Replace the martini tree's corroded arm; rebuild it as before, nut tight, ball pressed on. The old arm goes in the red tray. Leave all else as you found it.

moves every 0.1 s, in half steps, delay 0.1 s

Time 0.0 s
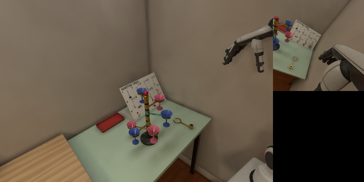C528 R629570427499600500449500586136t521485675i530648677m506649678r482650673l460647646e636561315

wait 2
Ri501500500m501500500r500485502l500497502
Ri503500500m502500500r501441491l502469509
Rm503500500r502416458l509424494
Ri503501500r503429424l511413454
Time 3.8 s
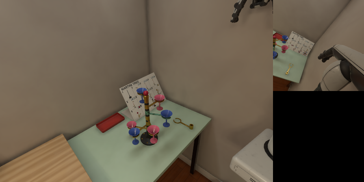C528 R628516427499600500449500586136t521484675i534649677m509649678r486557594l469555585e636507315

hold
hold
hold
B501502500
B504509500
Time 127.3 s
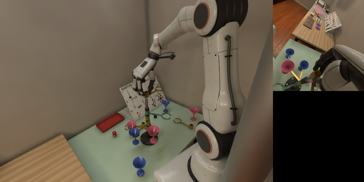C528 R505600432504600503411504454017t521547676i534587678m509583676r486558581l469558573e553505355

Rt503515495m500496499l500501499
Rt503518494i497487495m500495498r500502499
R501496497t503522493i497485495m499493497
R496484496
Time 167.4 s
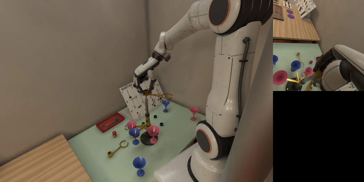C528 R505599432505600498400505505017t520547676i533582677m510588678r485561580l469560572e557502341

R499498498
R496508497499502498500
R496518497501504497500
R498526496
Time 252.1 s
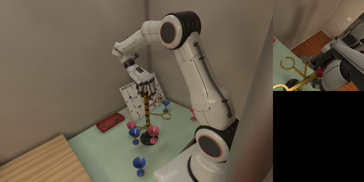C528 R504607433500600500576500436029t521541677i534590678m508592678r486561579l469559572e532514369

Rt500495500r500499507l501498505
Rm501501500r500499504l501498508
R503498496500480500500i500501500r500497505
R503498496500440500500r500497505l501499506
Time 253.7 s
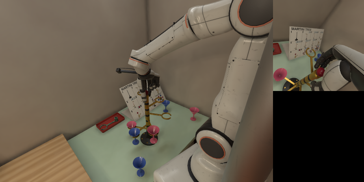C528 R504607432501600499521501598042t521534677i534598678m509598677r486557594l470556584e563502327

R504498500502452504500
R503496501502464504500
R503496501501466502500
R503498501501466502500
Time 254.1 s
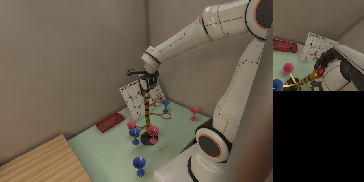C528 R504607432501600499482501598042t521534677i534598678m509598677r486557594l470556584e566503320

R503498501501468502500
R503498501501468502500
R503498501501468502500
R503498501499468503500
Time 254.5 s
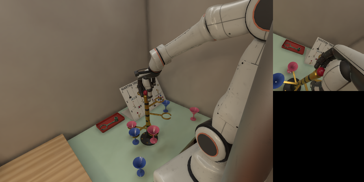C528 R505607432501600500457501590042t521534677i534598678m509598677r486557594l470556584e565503319

R503500501499468503500
R501500502501468502500
R503500501498468501500
R503498501498464501500
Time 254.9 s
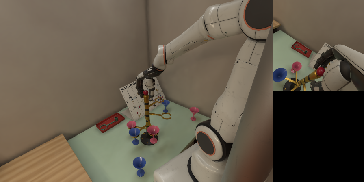C528 R504607432500600500436500577042t521534677i534598678m509598677r486557594l470556584e563503321

R501500502498456501500
R500500500499450503500
R501500502499450503500
R503498501498442501500
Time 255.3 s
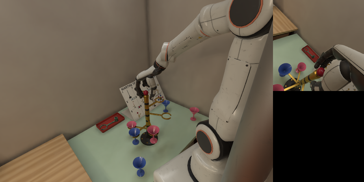C528 R504607432500600500415500552042t521534677i534598678m509598677r486557594l470556584e560502328

R503500501497428499500
R503500501497418499500
R501502502496408500500
R501502502496402500500
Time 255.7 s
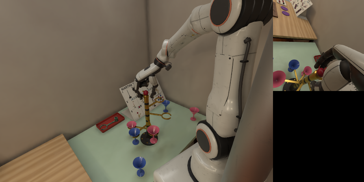C528 R504606432500600502400500503042t521534677i534598678m509598677r486557594l470556584e557502342

R501502502496400500500
R503502501496408497500
R502502499496440497500
hold
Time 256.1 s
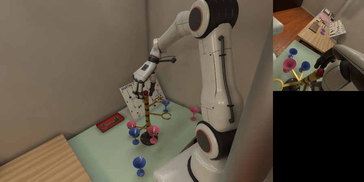C528 R504606433498600502424500435042t521534677i534598678m509598677r486557594l470556584e551508363

hold
R502498499
Rt500503500i500498500m500498500
R502498499499500498500t500509500i500492500m500492500
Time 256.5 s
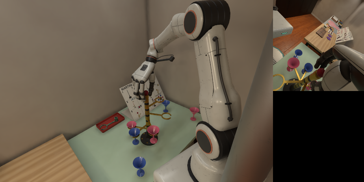C528 R504607433499600500430500429042t521534677i534598678m509598677r486557594l470556584e550509366

Rt500512500i500489500m500489500
Rt500512500i500489500m500489500
Rt500500499i500501500m500501500
Rt501506497i499500499m499499498r500500498l500500498
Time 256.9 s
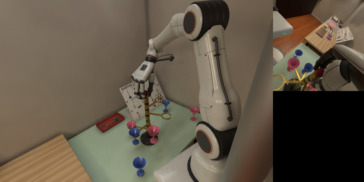C528 R504606433500600500430500429025t521543677i534589678m509590678r486557594l470556584e550509366

Rt501514495i498497498m499495497r500500496l500500496
R501500497t501517495i498493498m499492497r500500496l501500496
R501498497500506500500t501512497i499495499m500494498r500500496l501501496
R501498497500542500500t501510498r500500496l501501496
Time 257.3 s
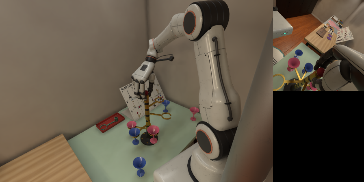C528 R505607433500600500430500429024t522545676i533589677m509590677r486557590l470556581e550509366

R501498497500582500500r500500496
R502498495503600501500t500511497m500494498r500501496l500501497
R502498495503600501500t500513496i499494498r500501496l500501497
R503498496503594501500t501515496i499493498m500492498r500501496l500501497
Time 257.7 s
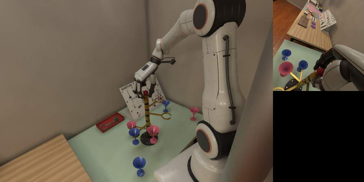C528 R504607433501600499404500472024t522545676i533589678m509590677r486557586l470557577e554505354

R501498497505588502500t501516496m500492497r499501496l500501497
R501498497505576502500r499501497
R503498496504564500500r499502498l500501498
R502498499504554498500
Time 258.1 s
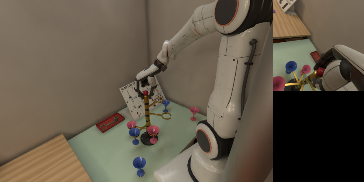C528 R504607432499600498407500536023t521545676i533589677m509590677r486558581l469558573e558502334

R502498499504552498500
R502498499504546498500m499491497r500502499
R502498499504538498500
R502498499502534499500
